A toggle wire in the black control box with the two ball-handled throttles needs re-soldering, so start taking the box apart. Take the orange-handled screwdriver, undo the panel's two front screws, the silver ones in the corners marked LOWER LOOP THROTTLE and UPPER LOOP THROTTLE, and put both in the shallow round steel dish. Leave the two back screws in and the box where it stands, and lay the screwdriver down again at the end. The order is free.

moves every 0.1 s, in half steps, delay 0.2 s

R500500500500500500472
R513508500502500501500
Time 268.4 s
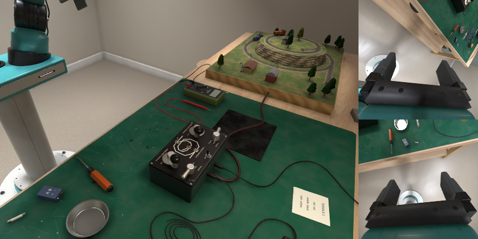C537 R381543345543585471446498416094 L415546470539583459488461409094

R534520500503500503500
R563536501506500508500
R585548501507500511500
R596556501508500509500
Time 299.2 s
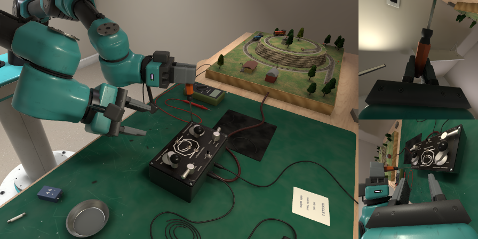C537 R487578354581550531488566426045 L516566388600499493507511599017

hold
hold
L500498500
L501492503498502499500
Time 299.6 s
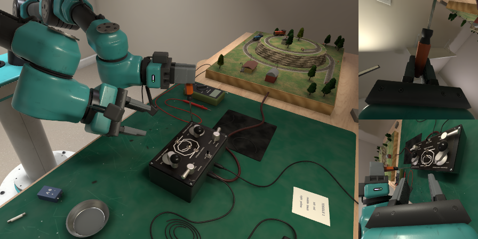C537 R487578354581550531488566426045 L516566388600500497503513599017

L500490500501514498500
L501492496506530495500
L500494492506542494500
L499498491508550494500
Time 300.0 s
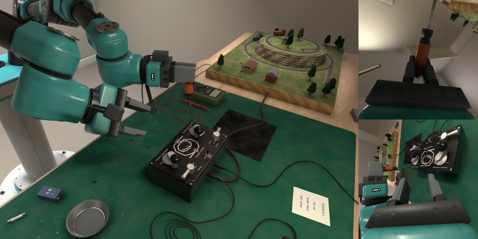C537 R487578354581550531488566426045 L516564388599498485515511598017

L495500490509554492500
L494500492509552492500
L495502494508546494500
L495498494508542494500
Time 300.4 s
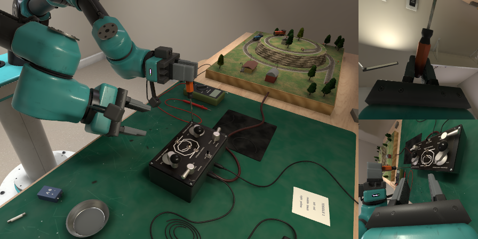C537 R487578354581550531488566426045 L516564386588495453548505588017

L495498494506540494500
L495498496506540494500
L493500496506540494500
L495500496504538493500
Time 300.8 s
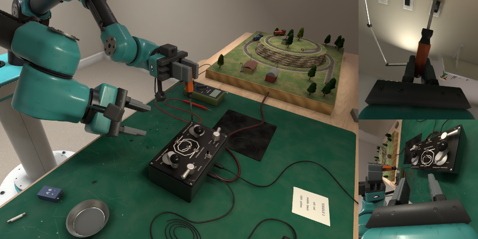C537 R487578354581550531488566426045 L515564385568496427573498569017

L493500496504538493500
L493500496506540494500
L494498498506542494500
L494500498504542493500
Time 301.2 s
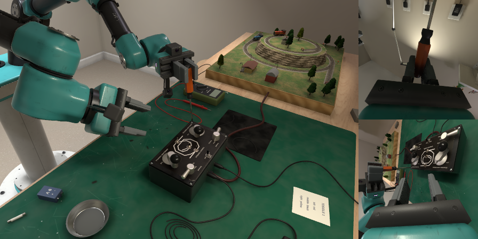C537 R487578354581550531488566426045 L513564384544497410589492545017

L492502498504540493500
L492502500504538495500
L496502501504538495500
L496500501504530495500
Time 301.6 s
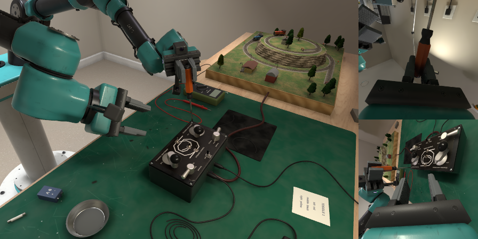C537 R487578354581550531488566426045 L512564383516501401598486516017

L495502503501520496500
L497500503
hold
L498496499
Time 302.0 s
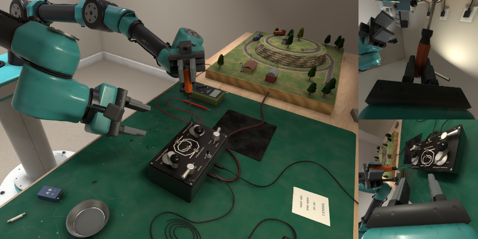C537 R487578354581550531488566426045 L511565383497504400599484496017

hold
L500500500
L500508500
L500512500
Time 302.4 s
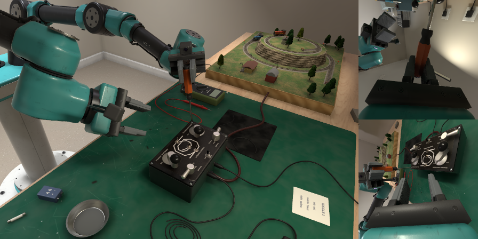C537 R487578354581550531488566426045 L511565383497503400599484496017

L501508498
L501508498502500501500
hold
hold
